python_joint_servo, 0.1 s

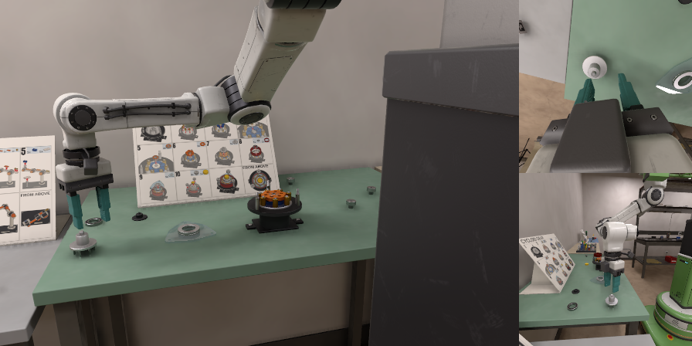R joints 4 58 -101 109 57 -92 78, 634 358 77, -1 -1 -100, 50 -87 0, 46. Torso joints 535. Base. Camera -188 187 389, 94 -22 -28, -24 -97 -1
arm.servo_j([0.065, 1.018, -1.755, 1.899, 0.999, -1.599, 1.356])
arm.gripper.move(0.046)
torso.move(0.535)
base.move(0.000, 0.000, 0.000)

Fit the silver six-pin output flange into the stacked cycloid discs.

arm.servo_j([-0.004, 1.015, -1.726, 1.835, 0.998, -1.582, 1.355])
